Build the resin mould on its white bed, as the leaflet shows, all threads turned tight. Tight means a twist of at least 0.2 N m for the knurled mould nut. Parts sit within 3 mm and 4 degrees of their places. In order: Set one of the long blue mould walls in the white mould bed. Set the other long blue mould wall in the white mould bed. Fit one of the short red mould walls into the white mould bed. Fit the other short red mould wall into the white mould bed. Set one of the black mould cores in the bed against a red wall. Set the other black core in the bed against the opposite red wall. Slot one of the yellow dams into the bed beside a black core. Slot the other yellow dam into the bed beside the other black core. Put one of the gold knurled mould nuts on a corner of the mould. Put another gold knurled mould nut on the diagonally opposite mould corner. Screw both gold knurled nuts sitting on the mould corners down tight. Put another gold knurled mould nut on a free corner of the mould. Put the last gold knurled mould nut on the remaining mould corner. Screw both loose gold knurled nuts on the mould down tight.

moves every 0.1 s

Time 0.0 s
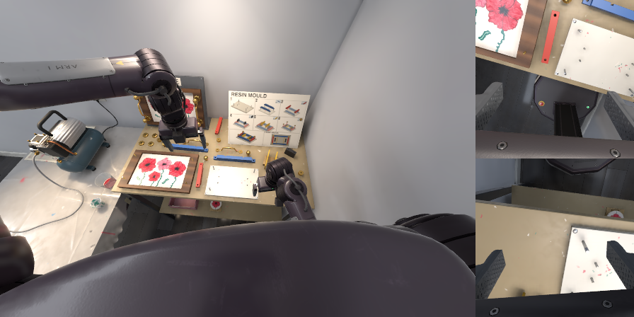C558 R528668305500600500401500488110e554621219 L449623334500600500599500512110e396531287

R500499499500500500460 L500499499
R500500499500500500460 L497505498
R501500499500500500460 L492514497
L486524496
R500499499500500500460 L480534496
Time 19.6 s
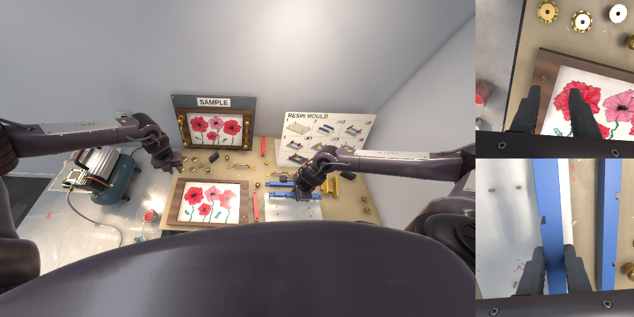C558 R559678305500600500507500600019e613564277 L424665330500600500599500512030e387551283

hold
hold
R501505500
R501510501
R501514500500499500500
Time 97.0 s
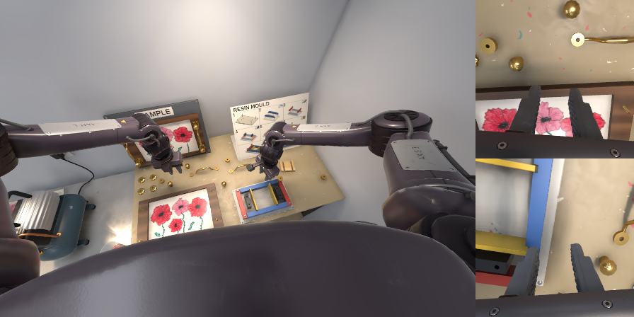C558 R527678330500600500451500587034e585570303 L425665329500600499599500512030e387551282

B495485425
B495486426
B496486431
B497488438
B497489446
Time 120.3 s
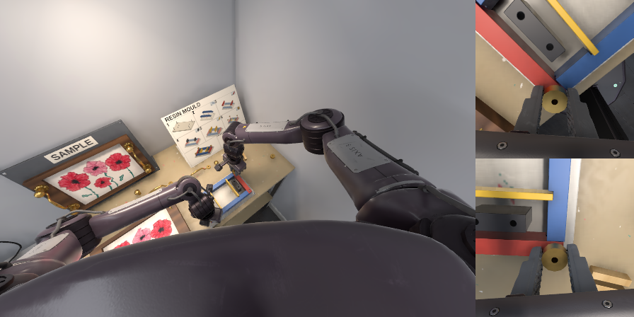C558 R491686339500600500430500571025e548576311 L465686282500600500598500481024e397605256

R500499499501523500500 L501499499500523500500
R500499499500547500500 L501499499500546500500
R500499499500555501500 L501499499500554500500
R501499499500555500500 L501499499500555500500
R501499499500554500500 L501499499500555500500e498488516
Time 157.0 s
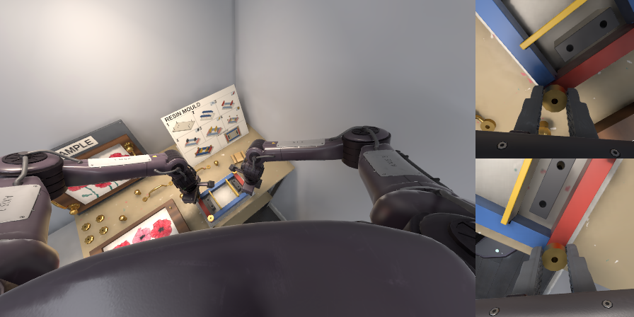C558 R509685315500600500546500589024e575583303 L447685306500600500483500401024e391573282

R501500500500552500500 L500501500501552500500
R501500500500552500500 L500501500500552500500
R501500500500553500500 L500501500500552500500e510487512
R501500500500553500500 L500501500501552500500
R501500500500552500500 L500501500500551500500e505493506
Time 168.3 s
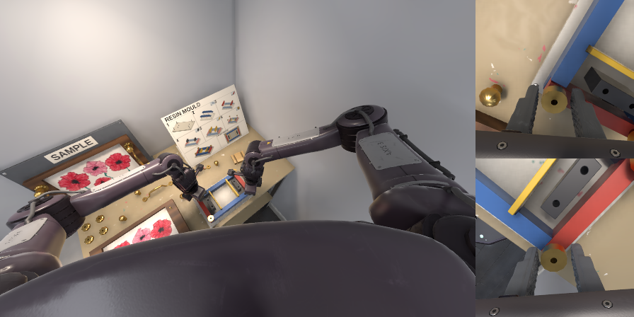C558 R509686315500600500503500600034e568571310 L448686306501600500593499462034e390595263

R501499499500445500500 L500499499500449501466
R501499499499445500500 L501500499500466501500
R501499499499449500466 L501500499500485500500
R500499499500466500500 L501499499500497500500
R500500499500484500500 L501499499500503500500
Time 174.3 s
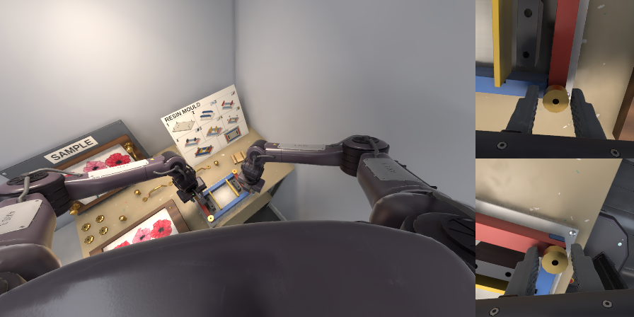C558 R509686315500600500591500458034e576588300 L447686306500600500429500430034e389583273

R501499499500446500500e494485511 L500500499500445500500
R500499499500445500500 L500499498500446500500
R500499499500445500500 L501499499500446501500
R500500499500445500500 L501500499500445501500e503510496
R500499500500445501500 L501500499500445500500
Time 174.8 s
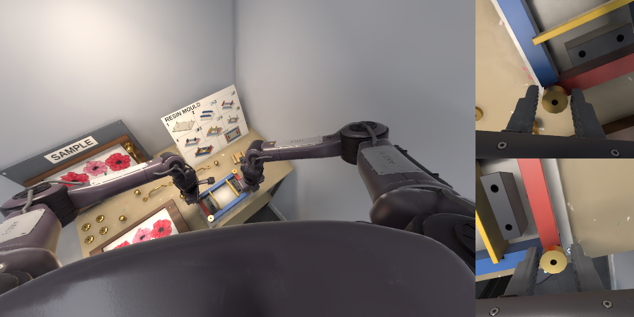C558 R509686315500600500582500557034e573580305 L448686306500600500524500403034e389589269

R501499499500446500500 L500499499500445500500
R501499499500446500500e489483510 L500499499500445500500
R500499499500445500500 L501499499500446500500
R500499499500445500500 L500500499500446500500
R500500498499445500500 L500500499500445500500
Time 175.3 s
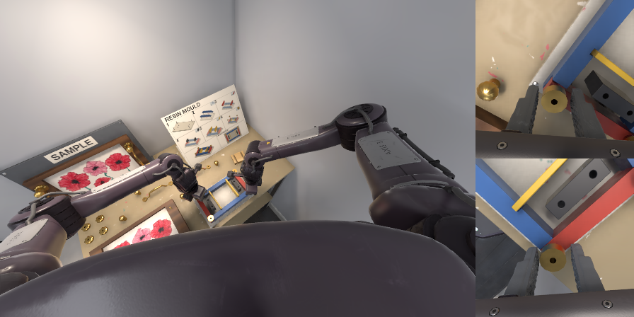C558 R509686315500600500492500600034e568571310 L447686306500600500596500472034e390595263

R501499499500445500500 L501499499500448500466
R501499500500446500500 L501499499500466500500e503504498
R501499499500449500466 L500499499500485500500
R500499499500466500500 L500499499500498500500
R500500499500484500500 L501500499500504500500
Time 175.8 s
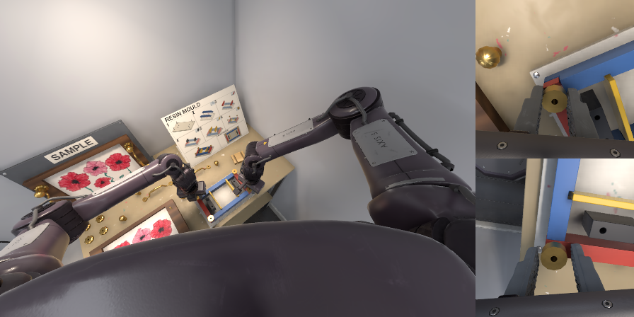C558 R509686315500600500421500562033e562564313 L447686306500600500599500513024e391597261

R501500499
hold
hold
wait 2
R500499499500503500500 L501500499500523500500
R500499499500509500500 L501500499500547500500
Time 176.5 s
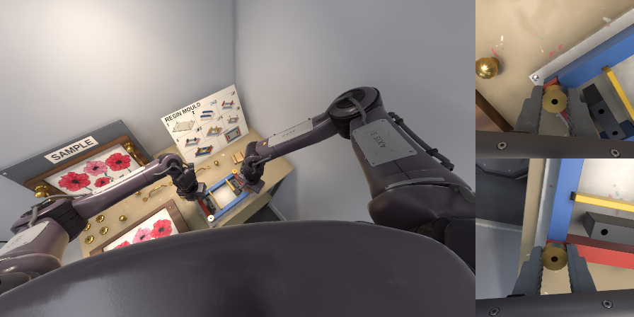C558 R510686315500600500422500563024e562564314 L447686306500600500599500487024e391596262

R500499499500527500500 L501500499500555500500
R500499500500545500500 L501500499500555500500
R500499500500553500500 L501500499500554500500e498489511
R500499500500555500500 L501500499500555500500
R500499500500555500500 L501500499500555500500
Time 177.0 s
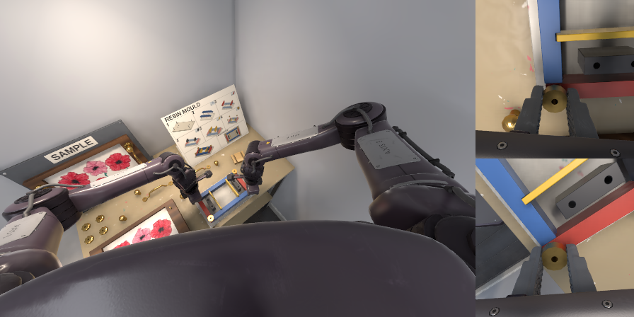C558 R510686315501600500498500600024e568571311 L447686306500600500538500408024e389591267

R500499501501555500500 L501500499500555500500
R499499501501555500500 L501500499500555499500
R500499502501555500500 L501500499500554499500e500488511
R500499502501555500500 L500500499500555500500
R500499502501556500500e504512493 L501500500500555500500
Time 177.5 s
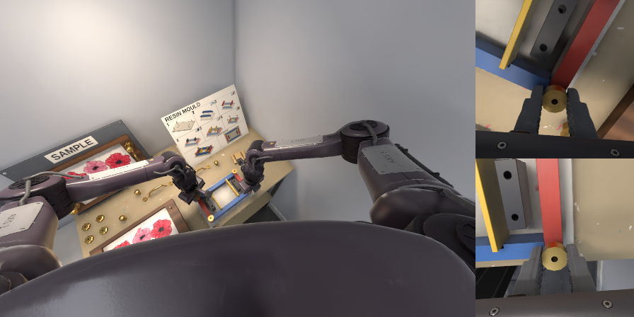C558 R509686315500600499585500553024e573580306 L447686306500600500440500420024e389585273

R500499503501556500500 L501500500500555500500
R501499503501555500500 L501500500500555500500
R501499503501555499500 L501500500500554500500
R501499503501556499500 L501500500500555500500
R502499503501556499500 L501500500500555500500e504486512
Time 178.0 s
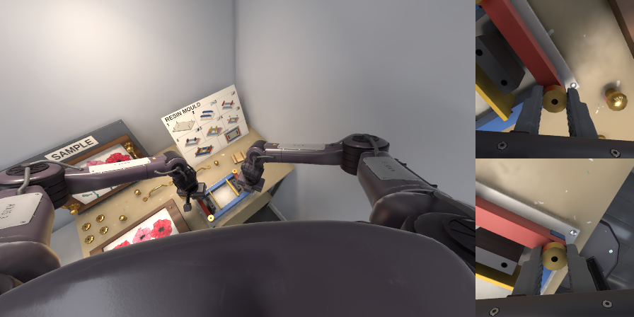C558 R509687315500600499588500453024e576587301 L447686306500600500401500512024e390579277

R502499503501555499500 L501500500500555500500
R503499503501555499500 L501500500500554500500
R503499503500556499500 L501500500500554500500
R503499502500556499500 L501500500500555500500
R503499502500555499500e500509493 L501500500500555500500
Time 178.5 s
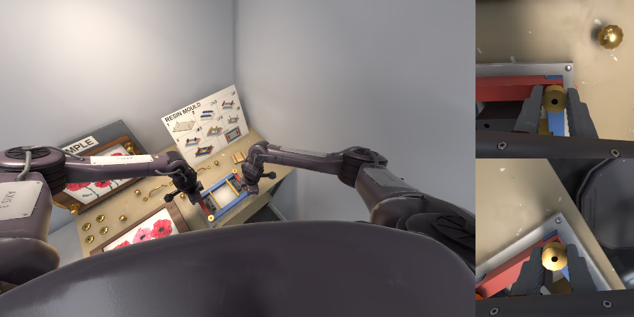C558 R509687315500600500504500400024e577594295 L447686306500600500460500591024e392572283

R503499501500555499500 L502500500500555500500
R504499501500555499500 L502500500500555500500
R503499501500555499500 L502500499500555500500
R503499500500555499500 L502500499500551500510e512485513
R503499500500555499500 L502500499500534500500
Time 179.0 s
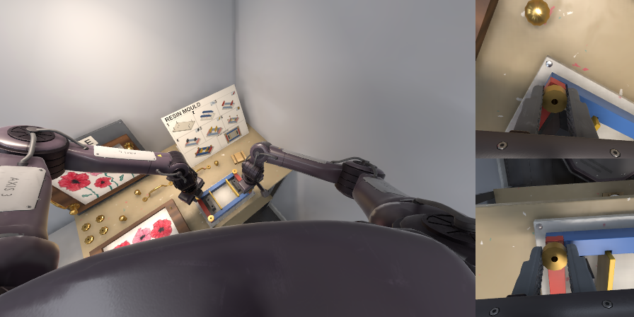C558 R509687315500600500416500446024e577600289 L447686306500600500553500585024e397564288

R503499500500551499510 L502500499500515500500
R503499499500535499500 L502500499500503500500
R502499499500516500500 L500499499500493500500
R502499499500502500500 L500499499500473500500
R500500498500492500500 L500499499500454500500
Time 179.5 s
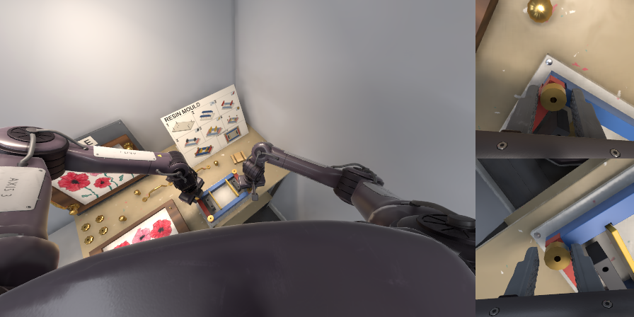C558 R510686315500600500401500484034e576603286 L447686306500600500535500594034e396564288

R499500499500473500500e498492510 L500500499500446500500
R499499499500455500500 L500500499500445500500
R500499500500447500500 L500500499500446500500
R501500499500445500500 L500499499500446500500
R502499499500445500500 L500499499500445500500
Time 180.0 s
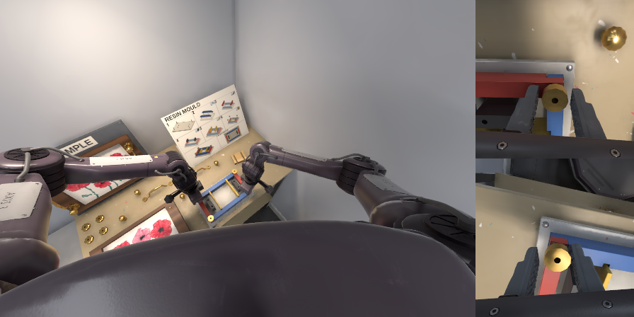C558 R510687315500600500450500414034e577598291 L448686306501600500437500578034e392573282

R501499499500445500500 L500499499500445500500
R500499498500445500500 L500500499500445501500
R500499499500445500500e497486513 L500500499500445501500e500511494
R500499499500446500500 L500499499500446500500
R500499499500446500500 L501499500500446500500
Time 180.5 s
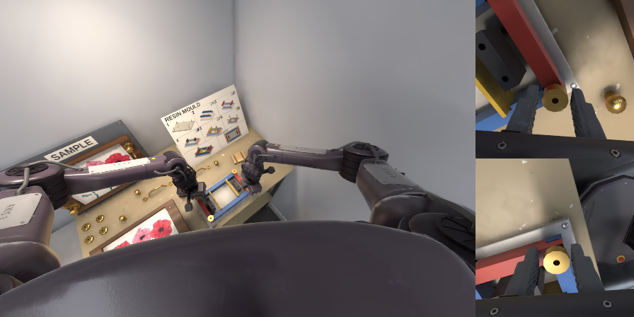C558 R509687315500600500549500413034e577592297 L447686306500600500401500485034e389579276

R500500499500446500500 L501500499500445500500
R500499499500445500500 L501499498500445500500
R500499499500445501500 L500499499500445500500
R501499499500445501500 L500499499500445500500e501509494
R501499499500445500500e494485511 L500500499500446501500
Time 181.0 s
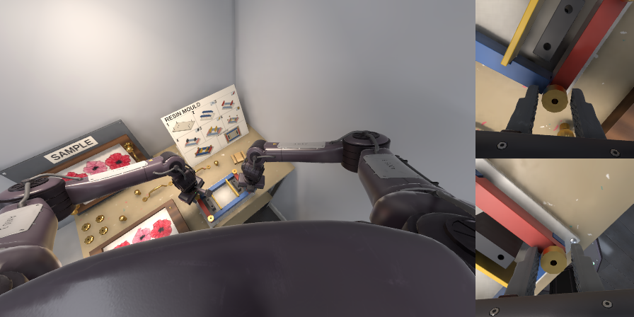C558 R510686315500600500600500498034e576585302 L447686306500600500463500407034e389586271

R500499499500445500500 L501500499500446501500
R500500499500445500500 L501500499500445500500
R500500499500446500500 L500499499500445500500
R500499499500446500500 L500499499500445500500
R501499499500445500500e490483510 L501499499500445500500
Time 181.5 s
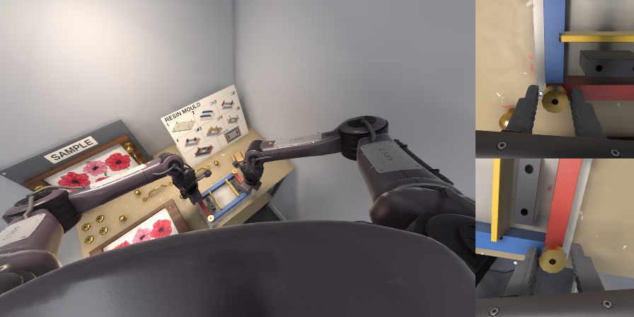C558 R509687315500600500561500579034e572577307 L447686306500600500553500415034e389592266

R501499499500445500500 L501499499500445500500
R501499499500445500500 L500499500500445501500
R500499499500445500500 L500500499500446501500e504508495
R500499499500445500500 L501500499500449500466
R500500499499446500500 L501499499500465500500
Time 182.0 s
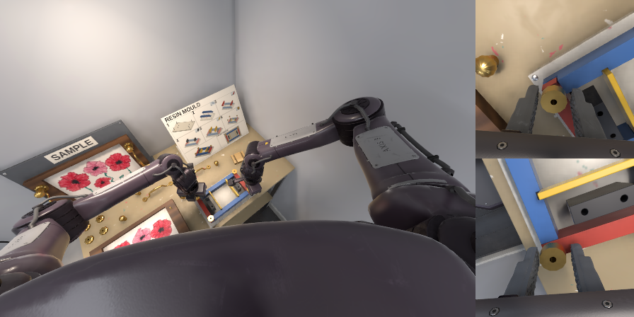C558 R509687315500600500453500588034e566568312 L447686306500600500600500507034e391597262

R501500499499449500466 L500499499500484500500
R501499499500466500500 L501499499501498500500
R501499499500484500500 L501500499501504500500
L501500499500504500500
hold
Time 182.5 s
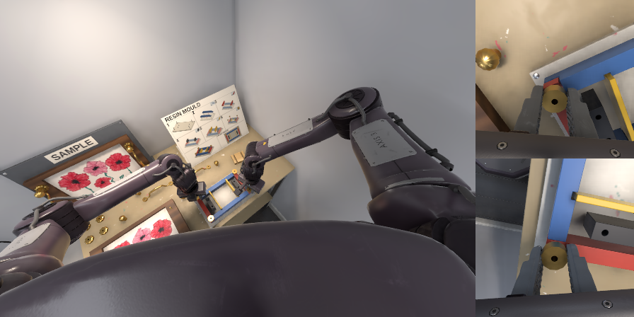C558 R510687315500600500420501560024e562564314 L447686306500600500599500510024e391598261

hold
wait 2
R500499499500503500500 L501500499500523500500
R500499499500508500500 L501500499500545500500
R500499499500526500500 L501500499500553500500
R500499499500543500500 L501500499500554500500
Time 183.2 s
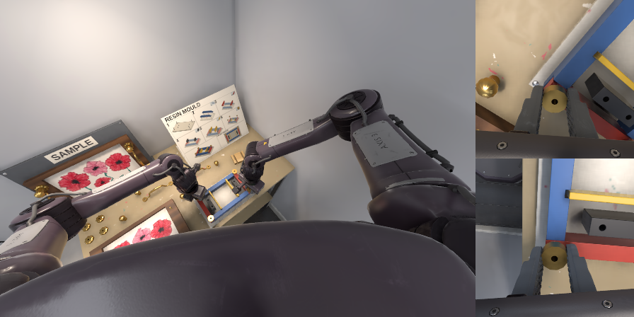C558 R510687315501600500433501574024e564566313 L447686306500600500591500458024e390595263

R500499499501551500500 L501500499500554500500e498488512
R499499500501552500500 L501500499500553500500
R499499500501552500500 L501500499500553500500
R499499501501553500500 L501500499500554500500
R499499501501553500500 L501500499500554500500
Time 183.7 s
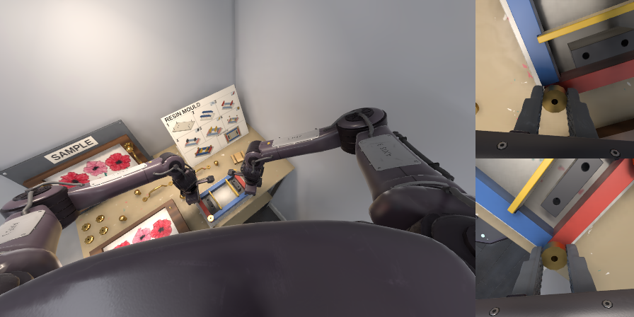C558 R510687315501600499514500599024e570574309 L447686306500600500522500402024e389589269

R499500502501553500500 L501500499500554500500
R499499502501553500500e505511494 L501500499500554500500
R500499503501553500500 L501500500500554500500e501488512
R500499503501552500500 L501500500500554500500
R500499503501552500500 L501500500500554500500
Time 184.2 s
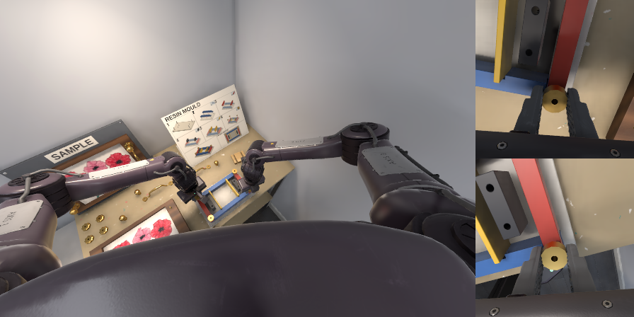C558 R510687315500600499594500533024e574581305 L447686306500600500421500438024e389583274

R501500503501553500500 L501500500500554500500
R501500504501553499500 L501500500500554500500
R502500504501553499500 L501500500500554500500
R502499504501553499500 L501500500500554500500e505487512
R503499503501553499500 L501500500500554500500
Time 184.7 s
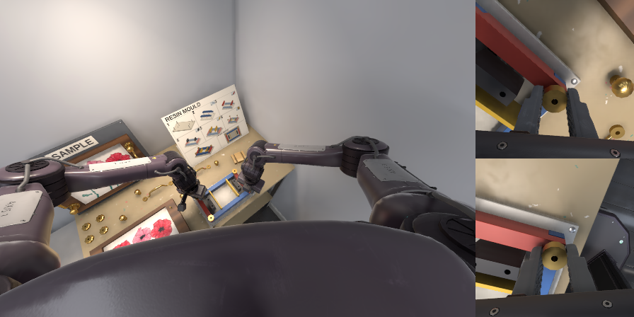C558 R509687315500600499580500439024e577589300 L448686306500600500406500535024e391577279

R503499503501553499500 L501500500500554500500
R503499503501553499500 L501500500500554500500
R504499502500553499500e500509493 L501500500500554500500
R504499502500553499500e499508494 L501500500500555500500
R504500501500550499500 L501499499500552500500
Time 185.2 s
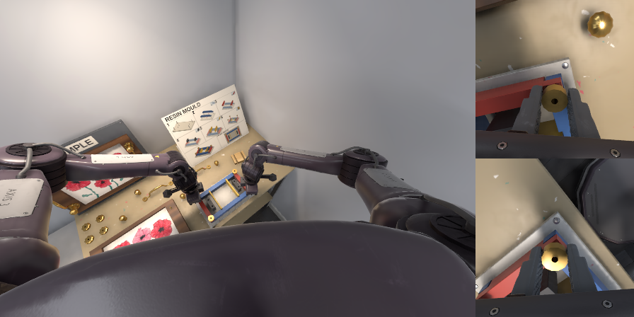C558 R509687315500600499494499400026e577595294 L448686306500600500480500598027e393570284

R502500501501533500500 L500499499500533500500
hold
R500499502500503499500
hold
hold
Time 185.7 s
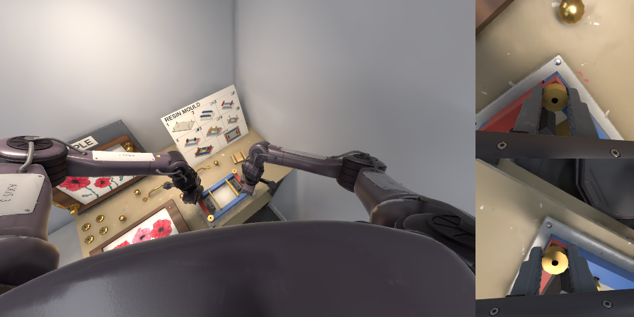C558 R510687315500600499465499406026e577597293 L447686306500600500509500600025e394568286

R500499502501521500500
R500499502501539500500
R500500502501529500500
R501500502501510500500
hold
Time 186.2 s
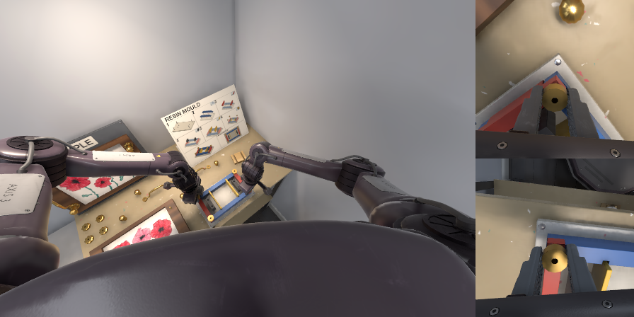C558 R509687315500600500433500425024e577599290 L447686306500600500509500600025e394568286

hold
R501500501500517500500
R501500501501530500500
R502500501501522500500
hold
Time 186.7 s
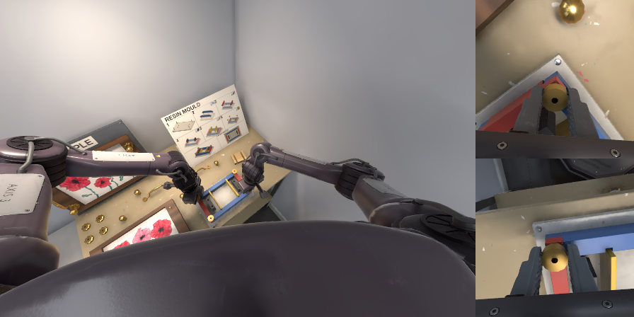C558 R509687315500600500416500446026e577601288 L448686306500600500509500600025e394568286

hold
R502500501500501499510 L500499500500500501510
R502500501500501499508 L500499500500500501509
hold
hold
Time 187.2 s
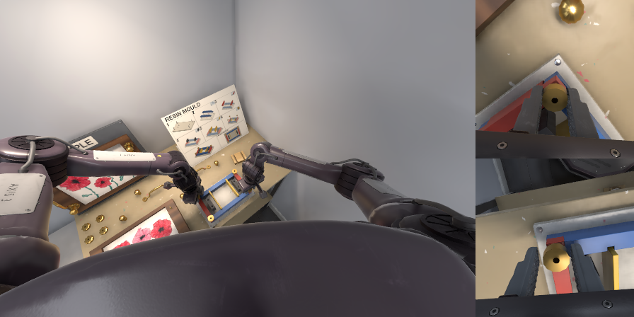C558 R510687315500600500415500447034e577601288 L448686306500600499509501600029e395568286

R500499499
hold
R500497498 L500497498
R500488499e501492508 L500487498
R500477500500500500526e503484515 L499474498501500500526
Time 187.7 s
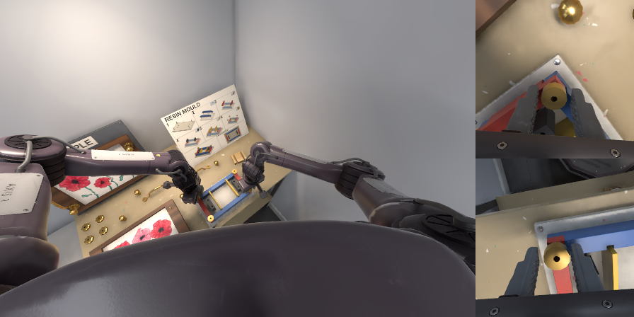C558 R509685315500600500415500447034e577600289 L447684306500600499509501600034e394567286

R500464499500500500500e504475521 L493462498e486475495
R500455499e504467525 L485455497500500500500
R500453499e502460527 L478455496
R500457498e502458525 L475459495
R500467498e500466518 L480469496
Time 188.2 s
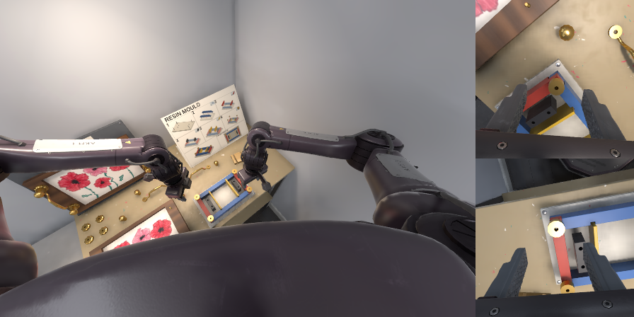C558 R509662315500600500415500447060e580581302 L439661305500600500509500600060e382552277

R501478498e500476511 L487480497
R502489499e499489505 L494490499
Re499496502
R501500499
hold
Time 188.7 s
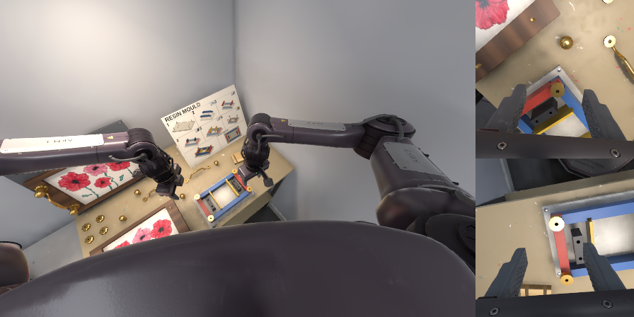C558 R510657315500600500415500447060e580575305 L435656304500600500509500600060e379549274

hold
hold
hold
R499499498 L500500498
hold
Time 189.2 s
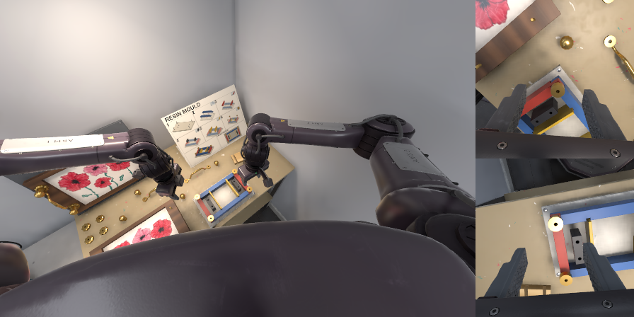C558 R509657315500600500415500447060e580575305 L435656304500600500509500600060e379549274

hold
R501500499
hold
hold
hold
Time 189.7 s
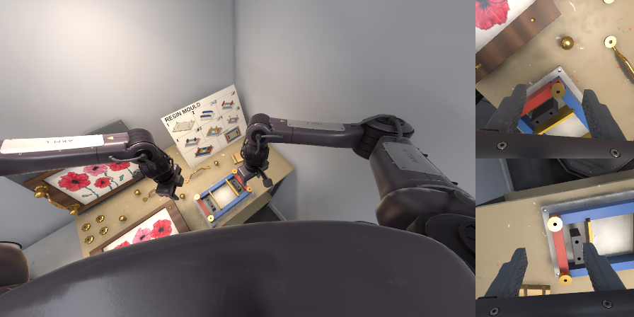C558 R509657315500600500415500447060e580575305 L435657304500600500509500600060e379550274

hold
hold
hold
hold
hold
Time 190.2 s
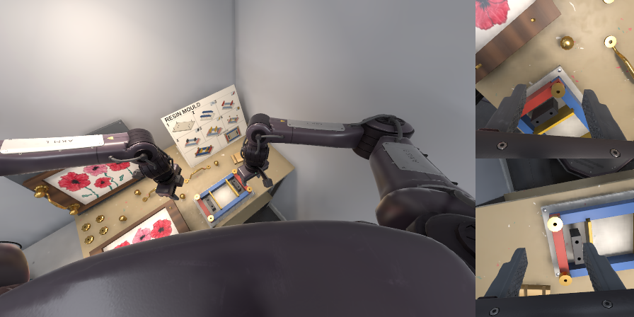C558 R509657315500600500415500447060e580575305 L435657304500600500509500600060e379550274

done
